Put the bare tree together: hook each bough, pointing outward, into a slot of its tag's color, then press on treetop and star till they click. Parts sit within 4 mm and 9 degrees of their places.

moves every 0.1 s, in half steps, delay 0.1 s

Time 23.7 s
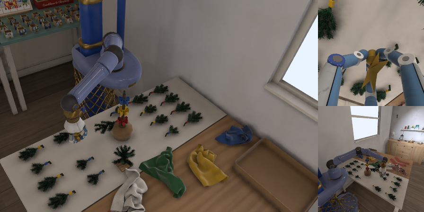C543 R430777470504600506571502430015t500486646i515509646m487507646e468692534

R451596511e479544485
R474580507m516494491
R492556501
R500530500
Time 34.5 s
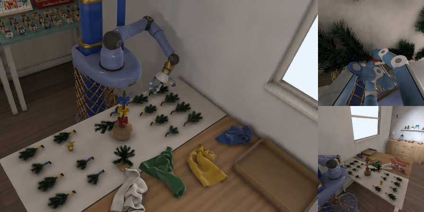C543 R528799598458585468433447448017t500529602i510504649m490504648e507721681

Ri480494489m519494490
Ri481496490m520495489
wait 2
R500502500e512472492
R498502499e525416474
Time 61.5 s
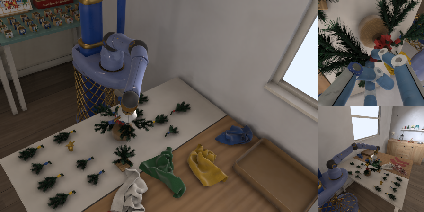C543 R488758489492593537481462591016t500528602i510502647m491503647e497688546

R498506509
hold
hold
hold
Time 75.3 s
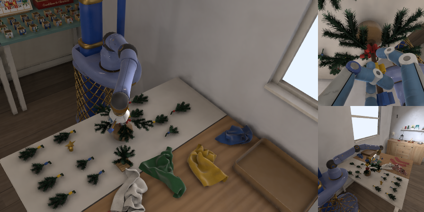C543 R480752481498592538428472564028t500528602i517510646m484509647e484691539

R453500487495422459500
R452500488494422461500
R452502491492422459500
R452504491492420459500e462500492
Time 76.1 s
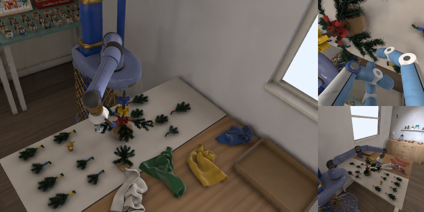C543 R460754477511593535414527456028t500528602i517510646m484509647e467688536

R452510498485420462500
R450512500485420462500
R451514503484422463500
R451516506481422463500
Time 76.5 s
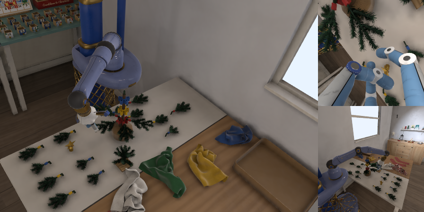C543 R448756477518593533470538412028t500528602i517510646m484509647e455689535

R454520508481420463500
R457524511481420463500
R457530514480422465500
R457532516477422465500
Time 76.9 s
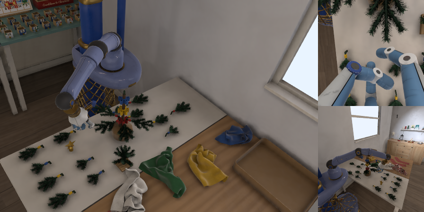C543 R440761479523592533525527407028t500528602i517510646m484509647e449689535

R458534519476420467500
R459536520474422465500
R461538522474422465500e466502506
R461538522473422467500
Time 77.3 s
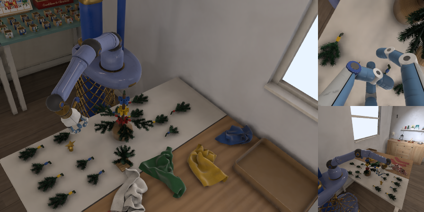C543 R431768483528591532576499435028t500528602i517510646m484509647e440689537

R461538522472422468500
R458540525472422468500
R460542526470422467500
R462542526470424467500
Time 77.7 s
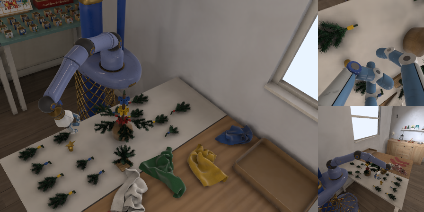C543 R423777488532590531595470490028t500528602i517510646m484509647e432690538

R461540525469428469500
R464538524469432471500
R470528520476446479500
R480520514483464486500
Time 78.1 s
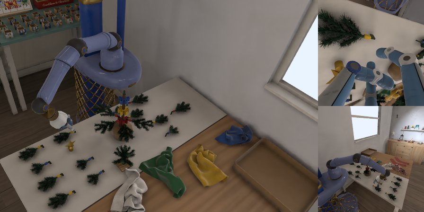C543 R415786493536589529578454544028t500528602i517510646m484509647e422693541

R489510507491482492500
hold
hold
hold
hold
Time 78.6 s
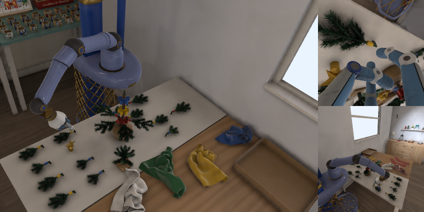C543 R413787494537589528569454555028t500528602i517510646m484509647e419694542

Rt500496511
Rt500491521
hold
Rt500495509
hold
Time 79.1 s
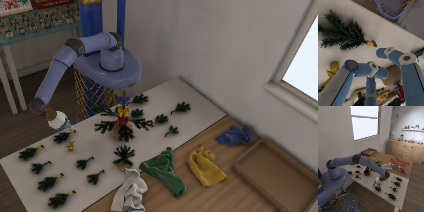C543 R413787494537589528570454555023t500520622i517510646m484509647e419694542

hold
hold
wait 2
R502514504501498498500
R504528508503496497500
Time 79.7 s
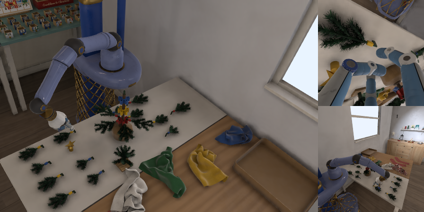C543 R413787494537589528570454555022t500519623i517510646m484509647e419694542

R504538508503496497500
R504542508503496497500
R500540506
R499532502
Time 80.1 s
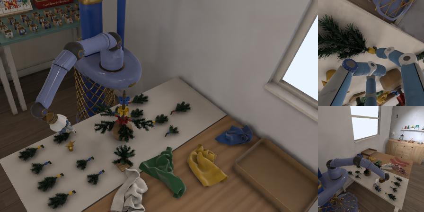C543 R414796496538587532567450556023t500520622i517510646m484509647e418701541

R500518500
hold
hold
hold
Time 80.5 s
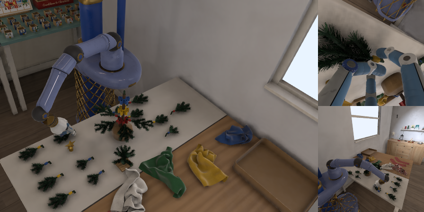C543 R414799496538587531567451556022t500519623i517510646m484509647e418703540

Ri491495501m509495500
hold
Ri491495500
Ri494496498m505497499
Ri490495496m508496497
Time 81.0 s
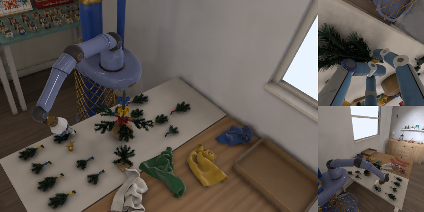C543 R414799496538587531567451556014t500520623i511506648m489506648e418702540

Ri487494494m511495496
Ri484493492m514495494
Ri482493490m516495492
Ri480494488m519496490
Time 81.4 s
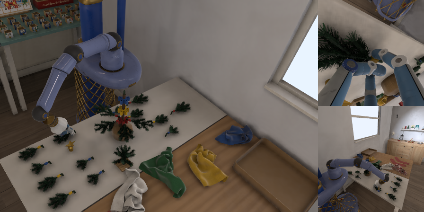C543 R414799496538587531567451556011t500519623i510504648m490504648e418702540

Rt500500496i479496488m520498489
hold
Rt500500498i497501499m504501498
R500498500i494502498m506502498
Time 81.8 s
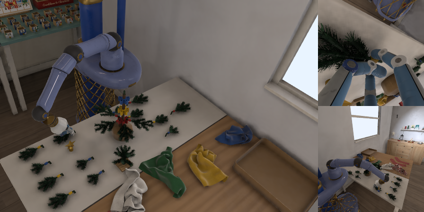C543 R414799496538587531567451556011t500520619i510503648m490503648e418702540

R500486500i492502496m509502496
R502468501t500500501i488502495m512502495
R510446501499504502500i485500493m514500493
R523426504499508502500t500500502i483497492m516498492
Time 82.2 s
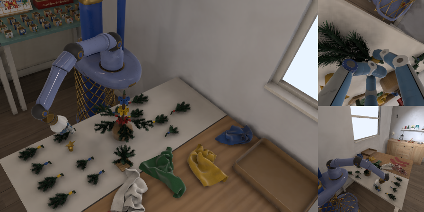C543 R414794496538587531567451556013t500520620i510507648m490506648e418700541

R542410506499512504500e533410523
R559400508499516504500
R570398507499520507500
R576398509499524507500
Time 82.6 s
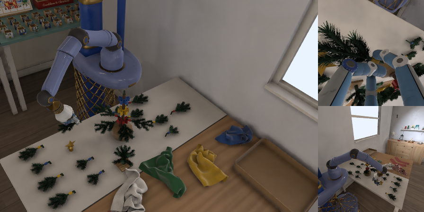C543 R424775497538589526574454550013t500520621i510506648m490506647e424682546

R579402509498524506500
R580404510499524504500
R583408510499524504500
R588412511499524504500
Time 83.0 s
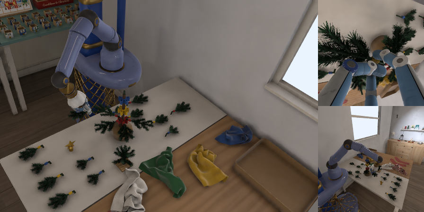C543 R443753499537592516585460534013t500520621i510506648m490506647e438659560

R589420512499522504500
R589430512497522503500
R579460512499516502500
R568490513500510500500
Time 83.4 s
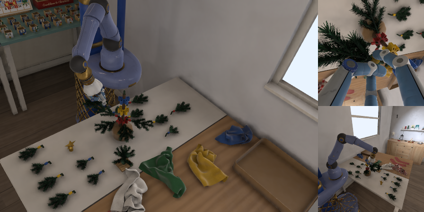C543 R461739502536593508591464522013t500520622i510506648m490506647e447649571

R552514510
R536524507500502500500
R517518504
R506506502
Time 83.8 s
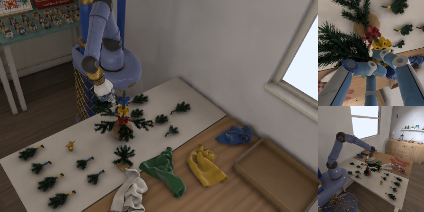C543 R469742503536593508591464519013t500520621i510506648m490506647e450648571

hold
hold
R503510500496498505500
R506520502491496511500
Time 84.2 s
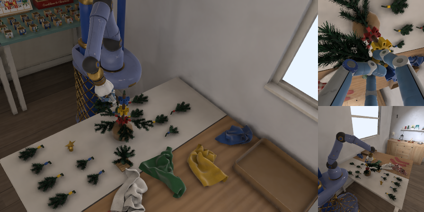C543 R470743503535594507591465520013t500520622i510506648m490506647e450648571

R510522503492496509500
R510516503
R504512501
R502510501
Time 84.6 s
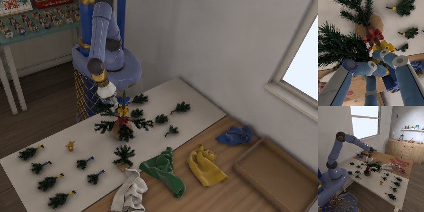C543 R471747503531595504592469523013t500520621i510506648m490506647e452648572

R502508501499500502500
R503508500
hold
hold
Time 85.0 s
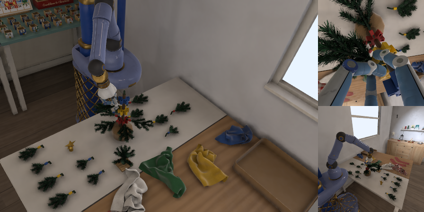C543 R472749503530595504592470523013t500520621i510506648m490506647e452648571

hold
R502502501499500507500
R504504501497500513500
R504508501497500516500
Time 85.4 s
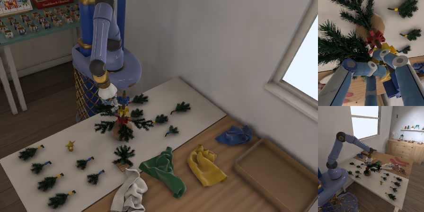C543 R472749503526597503594474523013t500520621i510506648m490506647e453648572

R504510501497500513500
R503510500498500509500
R502506501
R499504502
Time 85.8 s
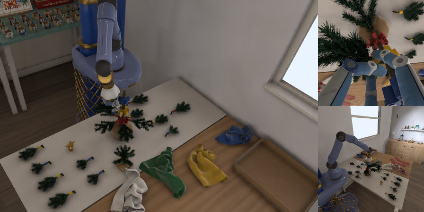C543 R472751504520598502595481524013t500520621i510506648m490506647e455648572

hold
hold
hold
Rt500499501i506504500m494503500
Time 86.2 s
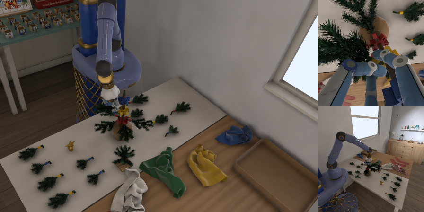C543 R472752504520598502595481524013t500520622i510507648m490506647e455648572

Ri509505500m491505500
Ri509505499m491505499
Rm493504500
Ri501500500m499501500
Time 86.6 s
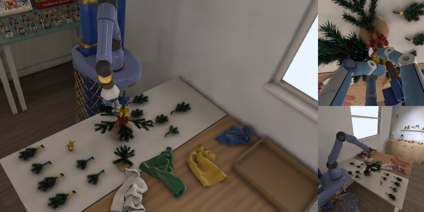C543 R472752504519598502595481524025t500519622i518511647m482511647e455648572

Ri499499500m502499500
Ri498498500
hold
hold
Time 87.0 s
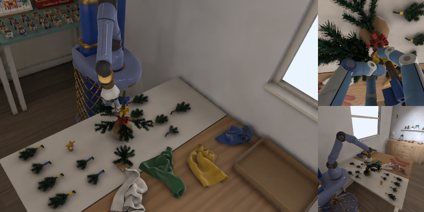C543 R472752504519598502595481524023t500519623i517510647m483510647e455648572

hold
R496492499503500490500
R488480495504500480500
R474462494505500478500
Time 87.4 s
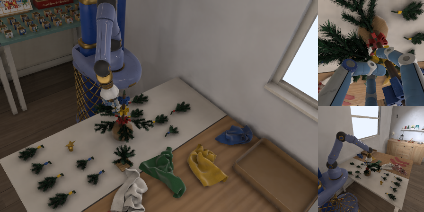C543 R472750504524597503594476523022t500519622i517510647m484510647e455648572

R467450496504502483500
R467450501507514495500
R473460514510528506500
R490480533517548517500
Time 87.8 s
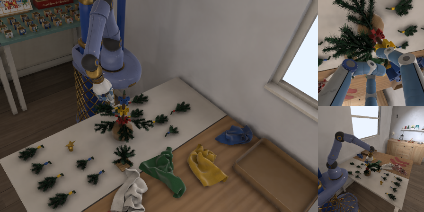C543 R465741504532595505593468516022t500519623i517510647m484510647e450647573

R508498549523564525500
R522512558522576529500
R530522557518580531500
R534532552514582530500
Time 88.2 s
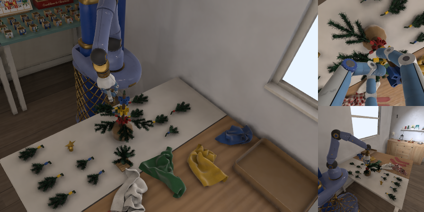C543 R467741514518598506593486466022t500519622i517510647m484510647e456643581

R537540547508582531500
R536550541501584530500
R537554537492584528500
R540558534485584524500
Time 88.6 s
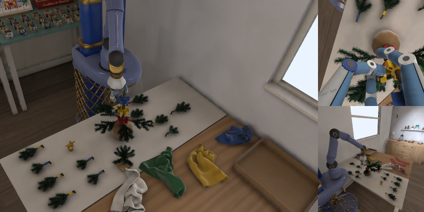C543 R475751523499600504557504418022t500519623i517509647m484510647e462642586

R540560531476582522500
R539564528472582518500
R539568528466582516500
R539572528461580512500
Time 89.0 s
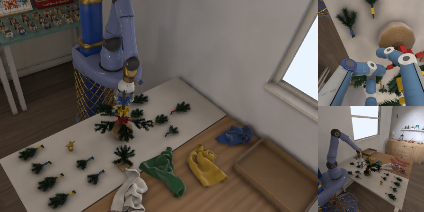C543 R483764529484598492501492400022t500519622i517509647m484510647e471643586

R539574528458578506500
R539574528456576502500
R535572527456570499500
R526558522464552499500
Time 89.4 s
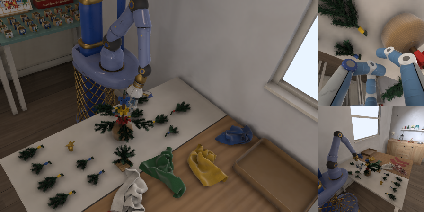C543 R491780534470592476450464421022t500519622i517509647m484510647e492650586

R517538514473536498500
R508520506486520498500
hold
hold
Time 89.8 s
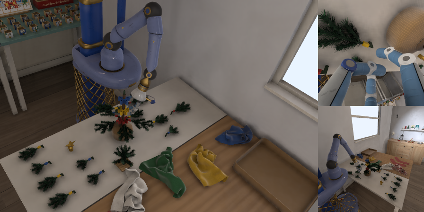C543 R494787537465589470434454441022t500519623i517509647m484510647e511660593

hold
R500522500499498502500
R502546501496498505500
R503554503496498505500
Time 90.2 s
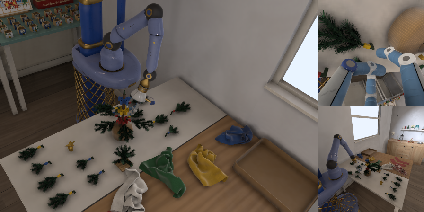C543 R494792537464588468435452441022t500519622i517509647m484510647e516665593

R503548503496498502500
R500528500497498500500
R500510500
R499500502500500500500
